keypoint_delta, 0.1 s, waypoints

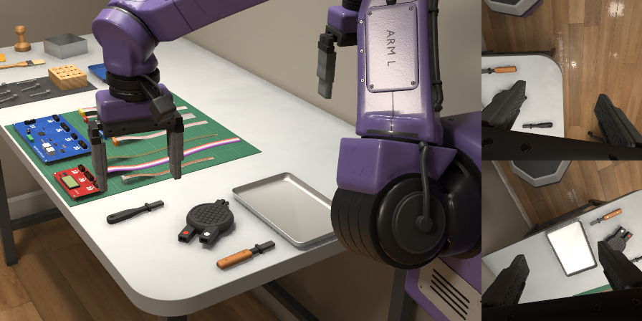R 185 367 973, -1 100 0, -94 -1 -35, 94. L -136 444 815, 0 100 0, -93 0 -36, 94. Camera 681, 1 46 89, 100 -2 0

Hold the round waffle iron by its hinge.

R514544518489507467475490544 L533546588497501533510496485
